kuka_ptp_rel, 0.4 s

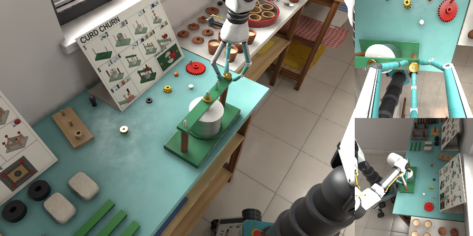R joints 65 96 -69 129 -91 85 -1, 299 -371 970, 0 0 -100, -82 -57 0, 38, tips 0 -25 199, 22 12 200, -22 13 200. Torso joints 391. Base. Camera 370 333 1556, 9 -64 -76, -99 -14 0

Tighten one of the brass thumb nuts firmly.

PTP_REL {A1 -1.55, A2 0.09, A3 1.51, A4 0.02, A5 -0.01, A6 -0.17, A7 -45.51}
GRIP(37.2)
